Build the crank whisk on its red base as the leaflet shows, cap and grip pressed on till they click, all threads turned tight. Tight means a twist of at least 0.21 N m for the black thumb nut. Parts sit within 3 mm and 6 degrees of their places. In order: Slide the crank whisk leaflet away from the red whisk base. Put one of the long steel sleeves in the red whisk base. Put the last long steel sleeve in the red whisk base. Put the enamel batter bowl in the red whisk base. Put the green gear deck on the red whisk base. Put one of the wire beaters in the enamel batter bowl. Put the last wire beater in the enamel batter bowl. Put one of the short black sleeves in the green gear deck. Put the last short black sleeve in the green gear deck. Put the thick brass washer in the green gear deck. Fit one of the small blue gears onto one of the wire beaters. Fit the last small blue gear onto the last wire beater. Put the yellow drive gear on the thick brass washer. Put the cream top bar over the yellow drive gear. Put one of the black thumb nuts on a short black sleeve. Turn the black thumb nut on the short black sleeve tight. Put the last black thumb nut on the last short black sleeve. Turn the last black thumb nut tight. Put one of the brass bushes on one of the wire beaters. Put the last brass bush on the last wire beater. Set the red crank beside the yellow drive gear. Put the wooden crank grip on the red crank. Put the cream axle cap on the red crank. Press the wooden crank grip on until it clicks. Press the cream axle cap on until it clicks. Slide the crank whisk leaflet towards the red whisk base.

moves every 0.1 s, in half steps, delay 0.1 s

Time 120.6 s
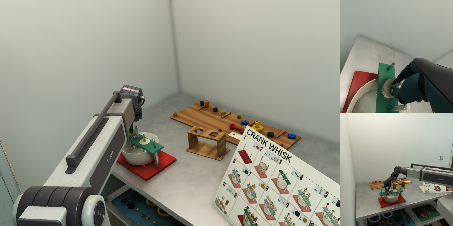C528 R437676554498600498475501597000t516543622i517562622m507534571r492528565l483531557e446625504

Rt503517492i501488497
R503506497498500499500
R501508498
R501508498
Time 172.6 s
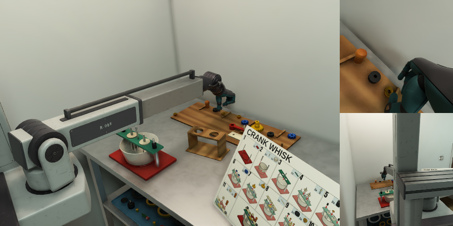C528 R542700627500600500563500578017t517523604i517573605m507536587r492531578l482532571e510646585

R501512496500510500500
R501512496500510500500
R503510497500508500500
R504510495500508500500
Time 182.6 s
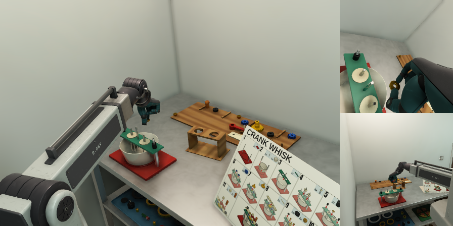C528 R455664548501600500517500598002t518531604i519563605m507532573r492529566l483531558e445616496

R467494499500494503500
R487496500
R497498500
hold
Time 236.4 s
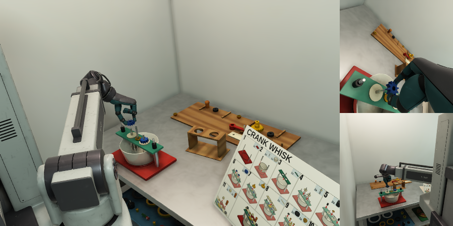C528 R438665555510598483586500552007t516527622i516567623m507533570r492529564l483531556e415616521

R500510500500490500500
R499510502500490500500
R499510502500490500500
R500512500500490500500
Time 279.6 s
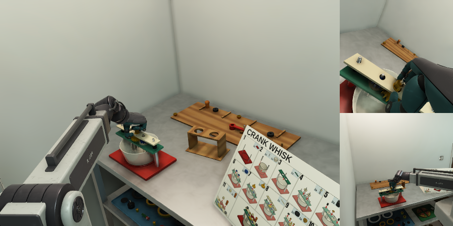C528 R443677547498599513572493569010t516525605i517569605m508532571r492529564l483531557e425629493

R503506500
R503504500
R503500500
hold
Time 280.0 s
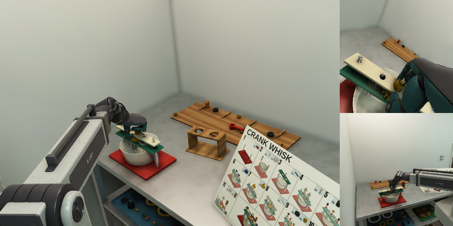C528 R443678547498599513572493569010t516526604i517569605m508532571r492529564l483531557e425630494

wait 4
Rt500505498i501494498m500500499
Rt500502499i500498499r500500499
Rt500499500i500501500m500500501r500501500l501500500
Rm500500501r499500500l499500500
Ri500501500r499500500l499500500
Rt500498500i500502500r500500499l500500501
Rt500497500i500503500l501500500
Rt499496501i499503500
hold
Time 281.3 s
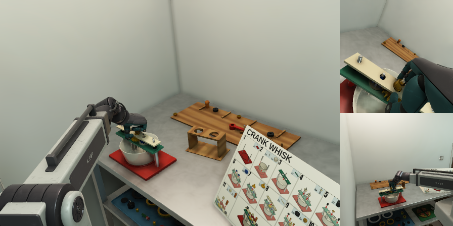C528 R443678547498599513572493569014t516523604i517572605m508532571r492529564l482531557e425629494

hold
Ri500501500
R504490498
R504480498
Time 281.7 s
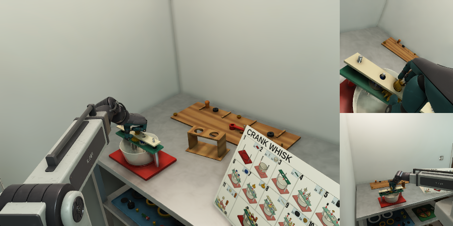C528 R443678547498599513572493569018t515520605i517574605m508532571r492529564l483531556e425629494

R503474500m500500502r500500502l500500502
R503472500t501500500m499502508r500500503l500500506
R503480500m499502509r499501510l500501510
R503492500m499502509l500501506
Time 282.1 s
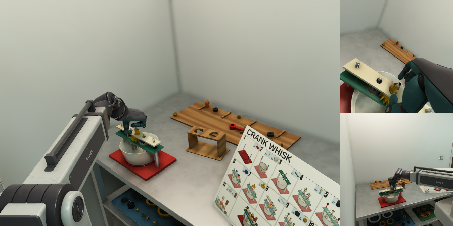C528 R443673547498599513572493569018t515520605i517574605m507533575r492529567l482531559e425625493

Rm500502508r499501505
Rm500502506r500501503l500500505
Rm500502505r500501504l500501506
Rt501500501i500503503m499502504r500501503l500501502
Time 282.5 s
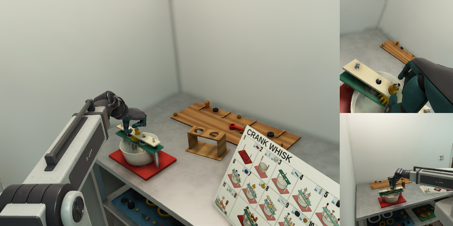C528 R443672547498599513572493569019t516520605i517574605m507536585r492530575l482531566e425625494

Rt502494508i499510511m499508515r500501502l500501502
Rt502484514i501520514m498525530l500501502
Rt499474515i504524511m499555534
Rt500477509i505517505m500555523
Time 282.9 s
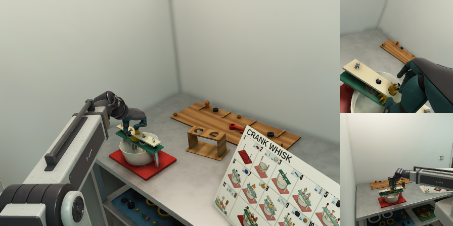C528 R443672547498599513572493569043t518511616i517589617m505548606r492531578l482532569e425625493

Rt498484503i506507501m500548515l500500501
Ri504504499m502551507
Rm501519499
R503496497t499499500m501507499
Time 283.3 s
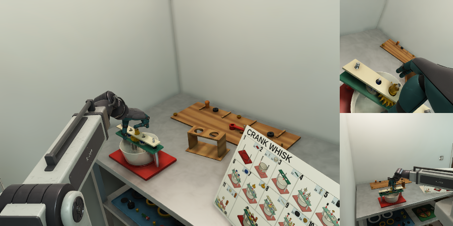C528 R444673547498599512572493569093t516491622i523602620m506603623r492532578l482532570e425625494

R503484497
R506466499
R527458502
R559462504
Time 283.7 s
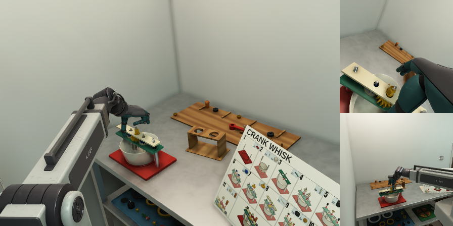C528 R444668547498599513572493569093t515490622i524603619m506606622r492532578l482532570e426622493

R585468507
R597476507
R602484508
R603492509
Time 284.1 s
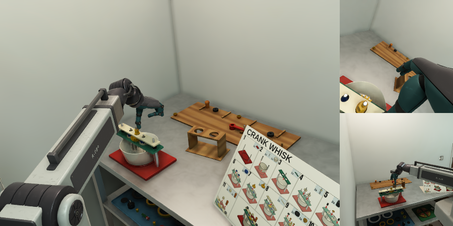C528 R462662549497599512572493569093t515490622i524603619m506606622r492532578l482532570e438616495

R605504508
R605516508
R602524508
R597532507
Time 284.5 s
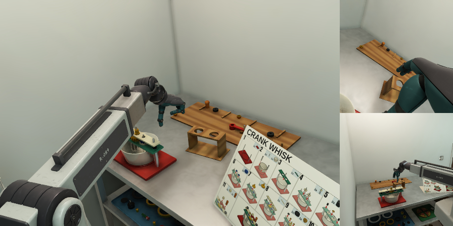C528 R484663551497599512572493569093t515490622i524603619m506606622r492532578l482532570e457617499

R587536507
R576534505
R557526503
R537516502
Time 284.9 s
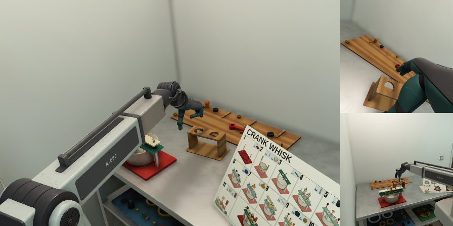C528 R501671553497599512572493569093t515490622i524603619m506606622r492532578l482532570e473623502

R520506501
hold
hold
R501500498
hold
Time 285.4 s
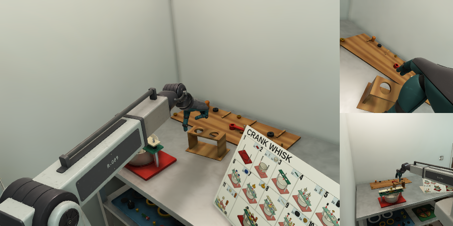C528 R504672553498599513572493569093t515490622i524603619m506605622r492532578l482532570e477624502

R501500498
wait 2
R501500498
B501504500
B502512500
B504523500
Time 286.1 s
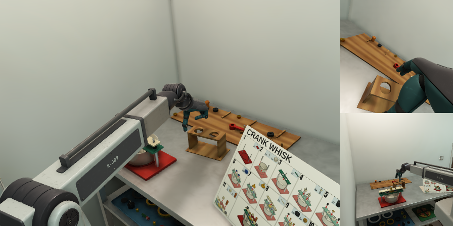C528 R504672553498599513572493569093t515490622i524603619m506605622r492532578l482532570e476625503

B505533500
B507543500
R500502503 B509551500
B510558500
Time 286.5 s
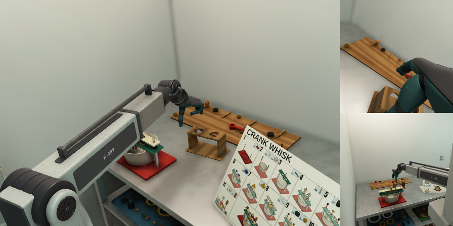C528 R499672565498599513572493569093t515490622i524603619m506605622r492532578l482532570e471625515

B510562500
B511565499
B511566499
B511566500
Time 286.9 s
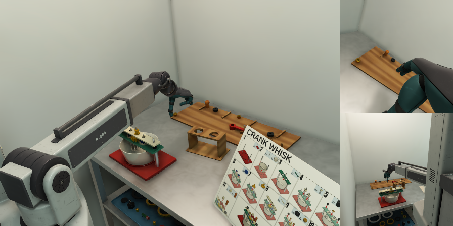C528 R488672590498599513572493569093t515490622i524603619m506605622r492532578l482532570e461625539

B511563500
B510558500
B508551500
B507543500
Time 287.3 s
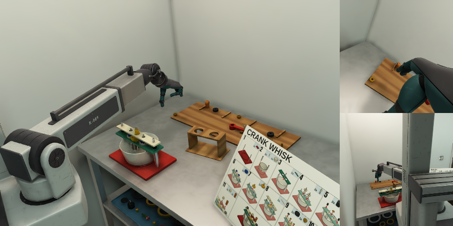C528 R478673615498599512572493569093t515490622i524603619m506605622r492532578l482532570e450625564

B506534500
B504524500
B502513500
hold
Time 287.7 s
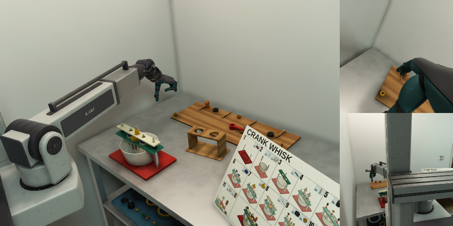C528 R472673629498599512572493569093t515490622i524603619m506605622r492532578l482532570e444625578

hold
hold
hold
R520500504t500502500i500499500m500497500
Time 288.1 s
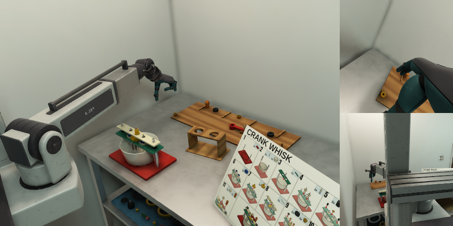C528 R472672630498599513572493569093t515490622i524603619m506605622r492532578l482532570e444625579

R543498504497498500500t500506500i500496501m500494500
R567498506496496499500t500509500i500493502m500490500
R583500509496494499500t500511500i500491503m500489500
R592506510496494499500t500511500i500491503m500489501
